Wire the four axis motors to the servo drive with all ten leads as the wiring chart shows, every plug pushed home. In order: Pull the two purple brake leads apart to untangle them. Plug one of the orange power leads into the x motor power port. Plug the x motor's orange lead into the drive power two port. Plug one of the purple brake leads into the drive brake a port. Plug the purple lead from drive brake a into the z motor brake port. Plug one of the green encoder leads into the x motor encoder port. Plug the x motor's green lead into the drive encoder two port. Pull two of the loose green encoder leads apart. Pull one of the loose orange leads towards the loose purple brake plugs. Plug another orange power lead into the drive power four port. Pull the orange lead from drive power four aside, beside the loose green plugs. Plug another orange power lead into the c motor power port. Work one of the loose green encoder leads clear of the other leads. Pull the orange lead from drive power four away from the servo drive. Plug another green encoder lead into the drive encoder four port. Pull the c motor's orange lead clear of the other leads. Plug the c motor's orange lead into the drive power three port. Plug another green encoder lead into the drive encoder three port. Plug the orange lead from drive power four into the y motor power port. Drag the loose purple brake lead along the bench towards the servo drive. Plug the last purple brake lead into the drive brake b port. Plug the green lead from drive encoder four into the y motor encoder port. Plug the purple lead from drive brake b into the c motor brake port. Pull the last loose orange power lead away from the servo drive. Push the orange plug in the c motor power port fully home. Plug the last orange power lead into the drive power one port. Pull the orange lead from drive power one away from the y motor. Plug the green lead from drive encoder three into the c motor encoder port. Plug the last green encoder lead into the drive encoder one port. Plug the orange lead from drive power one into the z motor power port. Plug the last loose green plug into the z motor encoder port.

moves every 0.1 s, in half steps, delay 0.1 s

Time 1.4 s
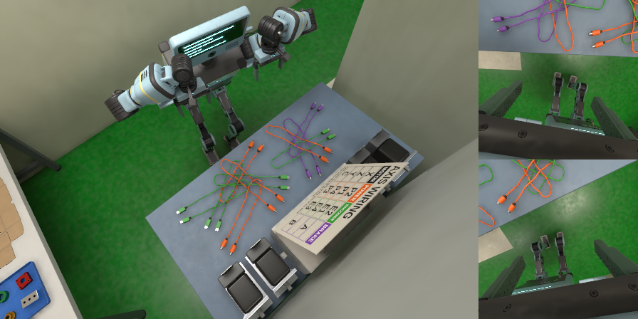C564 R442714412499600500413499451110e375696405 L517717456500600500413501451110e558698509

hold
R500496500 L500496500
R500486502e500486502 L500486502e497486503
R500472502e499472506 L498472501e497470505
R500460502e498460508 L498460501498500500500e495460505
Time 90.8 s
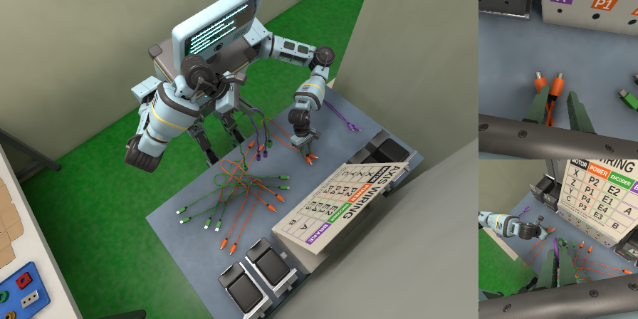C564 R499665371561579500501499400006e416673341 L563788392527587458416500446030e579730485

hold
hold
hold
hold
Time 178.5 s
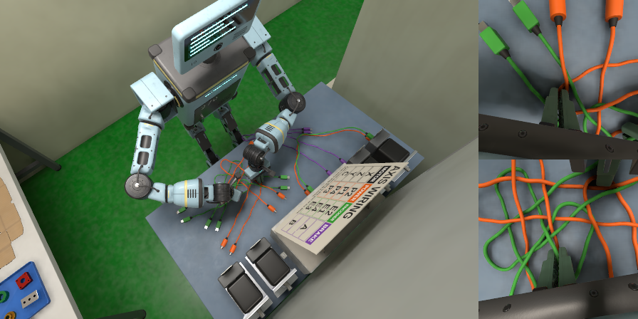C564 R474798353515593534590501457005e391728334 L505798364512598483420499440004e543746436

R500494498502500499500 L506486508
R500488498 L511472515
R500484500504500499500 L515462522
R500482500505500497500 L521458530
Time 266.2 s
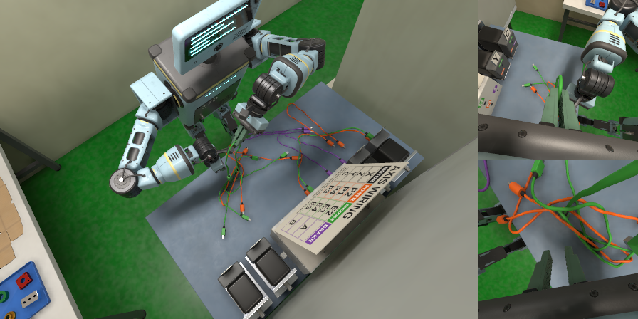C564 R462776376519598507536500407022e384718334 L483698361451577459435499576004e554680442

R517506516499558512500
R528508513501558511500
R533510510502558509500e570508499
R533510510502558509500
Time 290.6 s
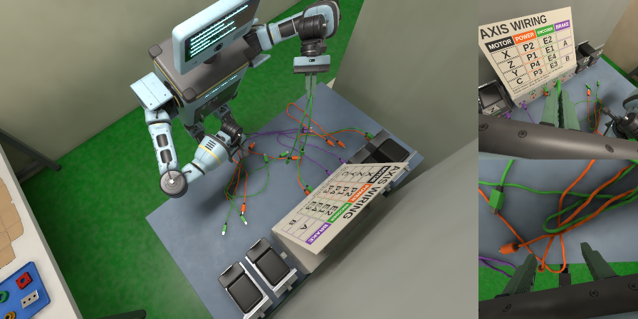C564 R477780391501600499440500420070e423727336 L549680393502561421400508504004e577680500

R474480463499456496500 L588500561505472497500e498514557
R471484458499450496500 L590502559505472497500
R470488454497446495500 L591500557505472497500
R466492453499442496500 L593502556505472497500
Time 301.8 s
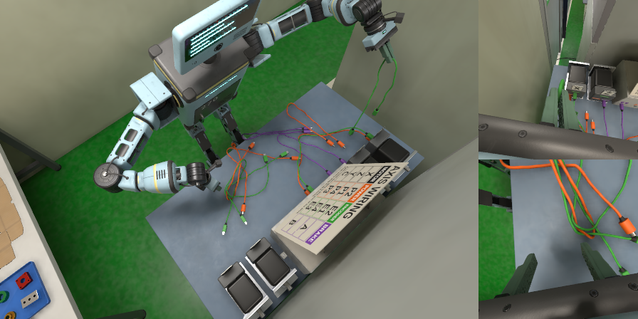C564 R452775353511598517581501442070e369716339 L630691440557569454426518436004e575693527

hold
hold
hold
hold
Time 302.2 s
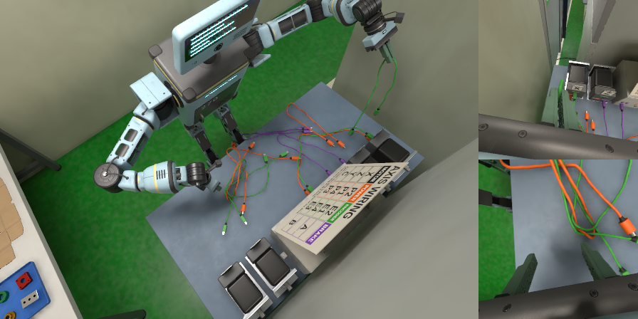C564 R452775353511598517581501442070e369716339 L630691440557569454426518436004e575693527

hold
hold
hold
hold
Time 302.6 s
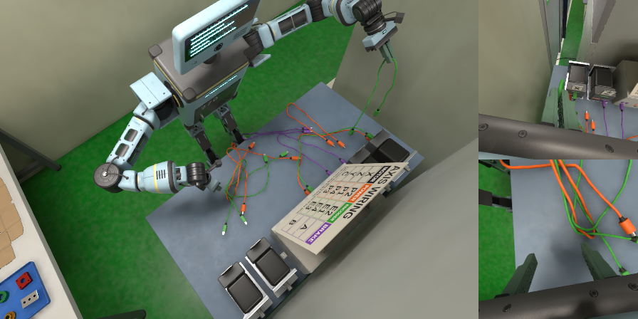C564 R452775353511598517581501442070e369716339 L630691440557569454426518436004e575693527

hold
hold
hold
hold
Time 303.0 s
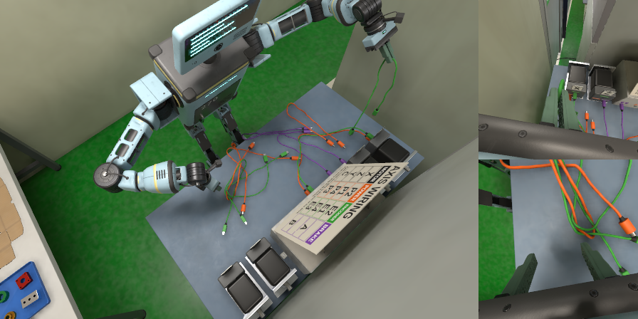C564 R452775353511598517581501442070e369716339 L630691440557569455426518436004e575693527

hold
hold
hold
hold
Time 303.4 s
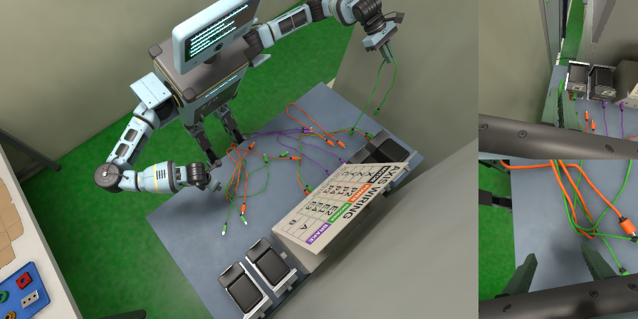C564 R452775353511598517581501442070e369716339 L630691440557569454426518436004e575693527

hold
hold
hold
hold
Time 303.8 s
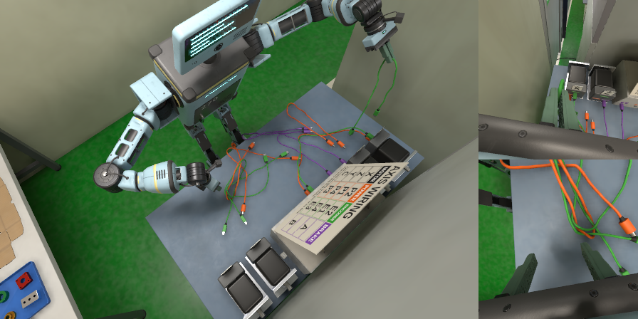C564 R452775353511598517581501442070e369716339 L630691440557569454426518436004e575693527

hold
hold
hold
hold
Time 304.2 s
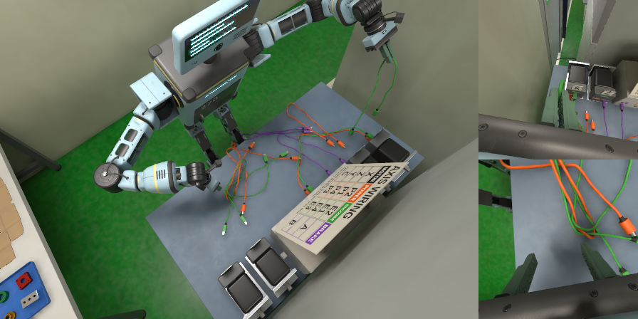C564 R452775353511598517581501442070e369716339 L630691440557569454426518436004e575693527

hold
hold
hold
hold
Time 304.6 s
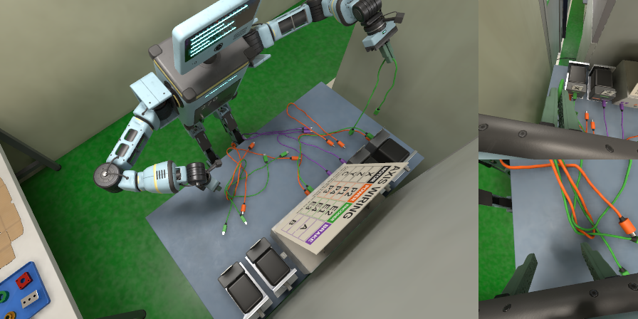C564 R452775353511598517581501442070e369716339 L630691440557569454426518436004e575693527

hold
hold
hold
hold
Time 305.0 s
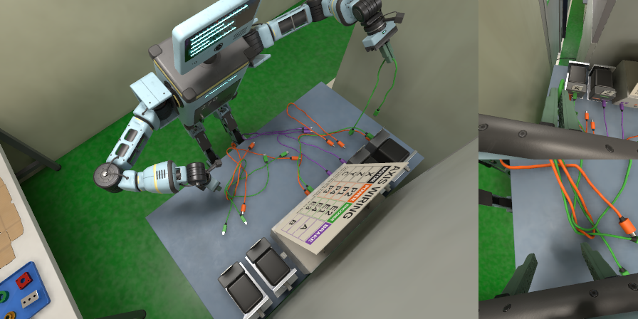C564 R452775353511598517581501442070e369716339 L630691440557569454426518436004e575693527

L498500500
L496504499
L494510501
L488520499
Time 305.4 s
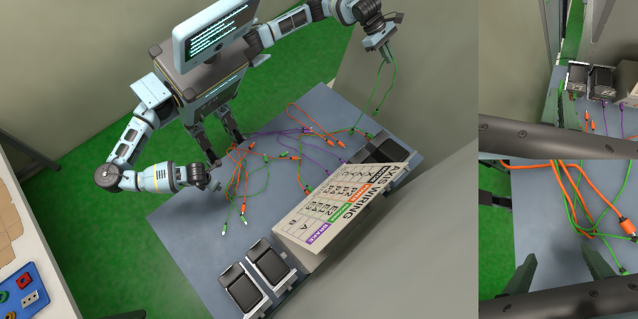C564 R452775353511598517581501442070e369716339 L629692440557569455426518436004e575694527

L480526499500502500500
L471530507502504500500
L464532520501508502500
L455532534502512507500
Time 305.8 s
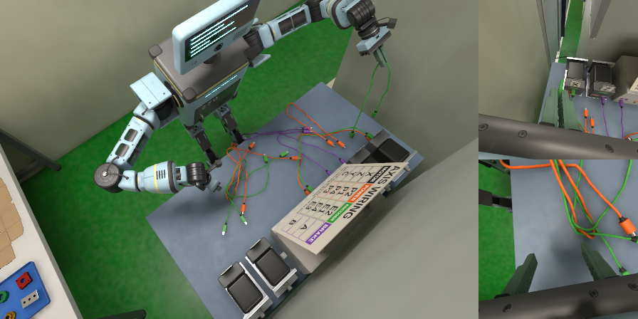C564 R452775353511598517581501442070e369716339 L624698441556569454424519437004e573698532

L447532547506516510500
L444530552506518510500
L443532554506520510500
L441534556508520510500
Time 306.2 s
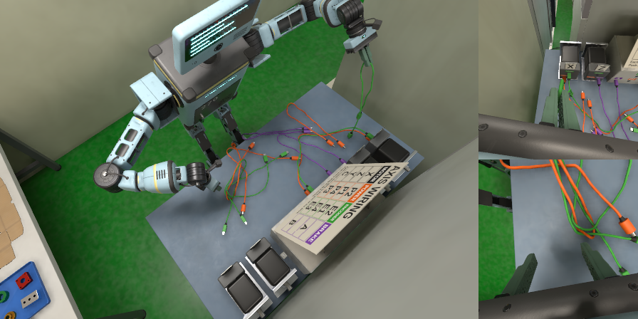C564 R452775353511598517581501442070e369716339 L612705451545574450416516447004e568705544

L443534556507520512500
L445540555509524513500
L446546553511528515500
Re500498500 L448552551513530515500e470534532
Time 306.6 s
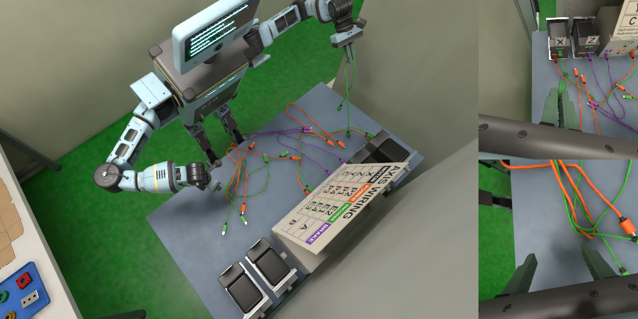C564 R452775353511598517581501442070e369716339 L600713463530580449408511463004e560711553

L449554549515532516500
L451554550515532516500
R500502500 L450556552517532514500
L450556552517532514500
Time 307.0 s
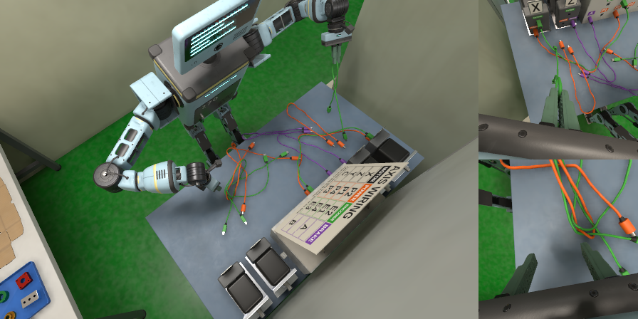C564 R452775353511598517581501442070e369715339 L589725474509588453401503486004e553718559

L453558550517532514500e472522520
L458562545519532515500e480518514
L461568540521532514500e485508509
L464574537523532514500e490504506
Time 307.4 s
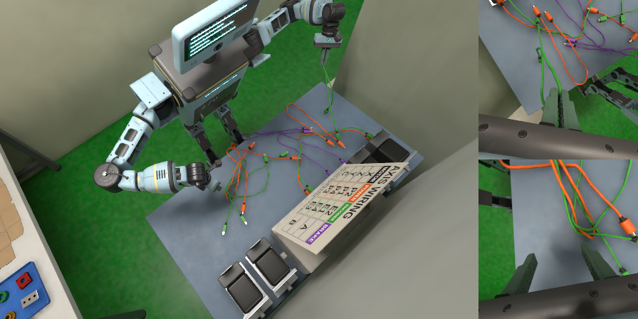C564 R452775354511598517581501442070e369715339 L579738485489593466401492511004e548721563

L467574533524534512500
L469576534526534511500
L471574532526532511500
L474574531525532508500
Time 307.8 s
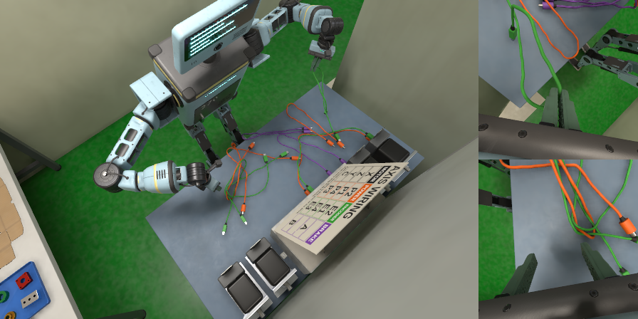C564 R452775354511598517581501442070e369715339 L572755492474596489408479533004e548720563

L474576529525530506500e510492494
L478578523524528504500e518492486
L483578518524528504500e528486478
L488578516524526504500e536484470
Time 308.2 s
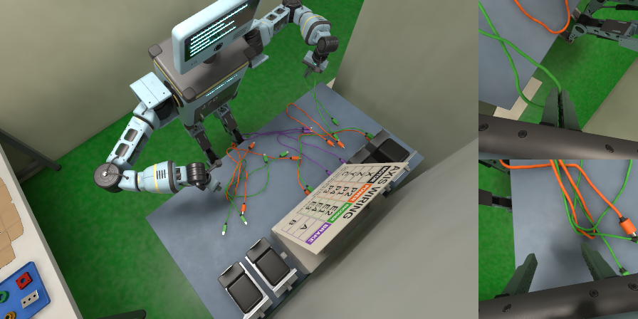C564 R452775354511598517581501442070e369715339 L566772498470594513418467548004e552717561

L491580512520522501500e537488466
L492578508516518500500
L492570508513514499500
L497552505
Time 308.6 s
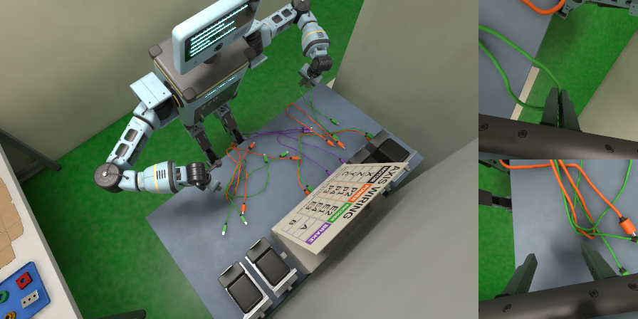C564 R452775353511598517581501442070e369715339 L564789501471590532427458554004e560715553

L498534501
L500516500500500500500
L500504500
hold
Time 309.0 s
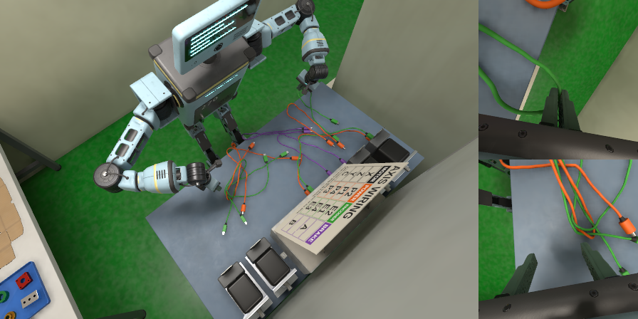C564 R452775354511598517581501442070e369715339 L564796501472590534428457555004e562714551

L500500500
R498500500500500500460 L500500500500500500530
R493498494500500500460
R486496488500500500460
